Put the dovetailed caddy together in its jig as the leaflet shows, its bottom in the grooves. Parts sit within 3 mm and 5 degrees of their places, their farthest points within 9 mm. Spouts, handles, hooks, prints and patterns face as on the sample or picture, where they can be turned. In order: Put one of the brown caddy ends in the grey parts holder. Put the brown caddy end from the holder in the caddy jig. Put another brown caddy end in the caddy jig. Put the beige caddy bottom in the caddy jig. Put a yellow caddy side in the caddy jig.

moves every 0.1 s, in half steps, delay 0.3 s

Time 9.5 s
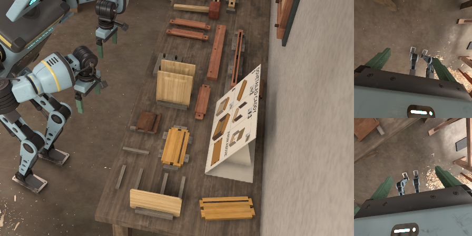C546 R436800554500600500458501409110e372756512 L444808650500600500459500409110e457765724

hold
R500494500e504510499 L500494500e502508498
R500480500e510524499 L500480500e505516491
R500462502500500498500e512522502 L500464498e505510489
R500450500e515514506 L500452498500500498500e502500488
R500448500e514504510 L500448500e500492488
R500452500e512494511 L500452500e499484490
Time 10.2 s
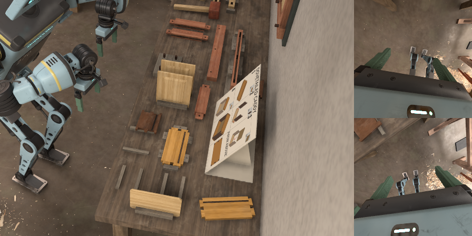C546 R436794554501600500459501409110e374760512 L444802650501600500459500409110e457767723

R500458500e510492513 L500456500e497482492
R500462500e510494513 L500460500e497484492
R500472500e508496513 L500472500e495490495
R500490500500500502500e505502509 L500490500500500502500e495506497
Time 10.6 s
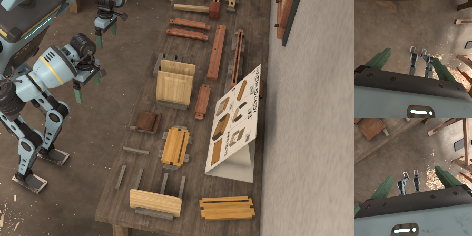C546 R436784554501600500458501409110e376759514 L444793650501600500459501409110e457764721

R500502500 L500500500e499514494
Le501510494
hold
hold
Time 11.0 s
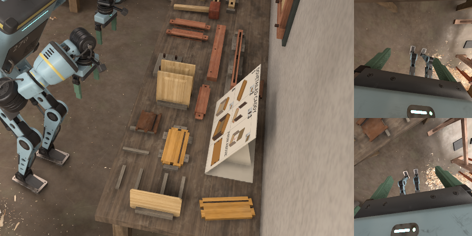C546 R436782554500600500458500409110e377760516 L444790650500600500460500409110e456764719

hold
B504500500
B512501499
B522503497
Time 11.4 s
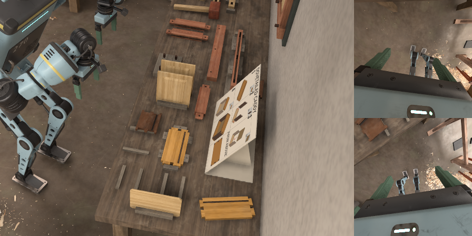C546 R436781554500600500458500409110e378760516 L444789650501600500460500409110e457764719

B531504496
R506502499 B539504495
B547505494
B554506494
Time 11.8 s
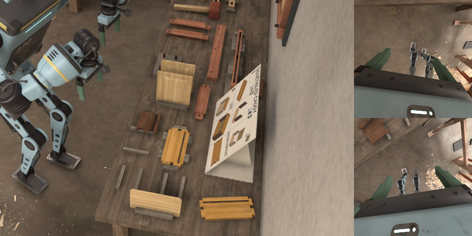C546 R443781551501600500458500409110e385760513 L451789647501600500459500409110e465764716

B559506493
B564507492
B567507492
B569507492
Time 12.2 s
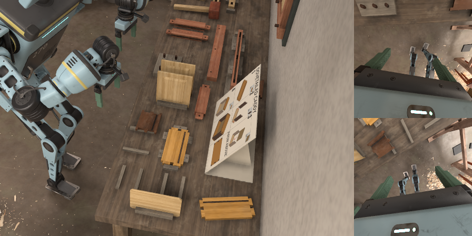C546 R463781541500600500456500410110e403760505 L473789637501600500457500410110e487764706

B569507492
B569507491
B568507492
B564507492
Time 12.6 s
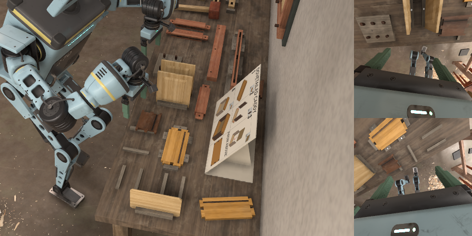C546 R491781527500600500454500411110e428760494 L504789623501600500455500411110e517764693

B559507493
B554506493
B548505494
B541504495
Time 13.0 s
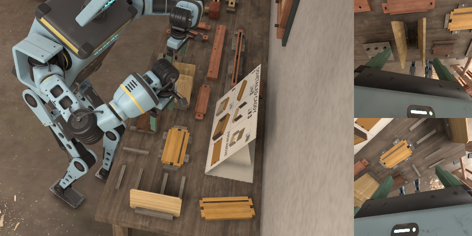C546 R512781516500600500452500412110e451760483 L527790611500600500453500412110e545764680

B533504496
B523503498
B514501499
hold
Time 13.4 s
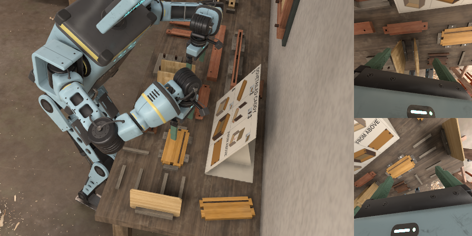C546 R529781507500600500450500413110e466760476 L545790602500600500451500413110e563764671

hold
hold
hold
hold
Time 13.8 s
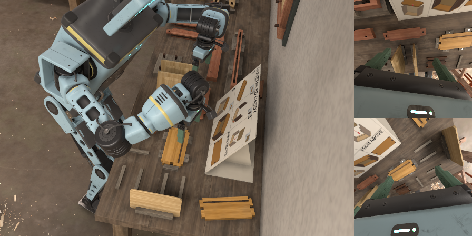C546 R530781506500600500450500413110e469760474 L547789601500600500451500413110e566764669

hold
hold
hold
R495506509500494500496
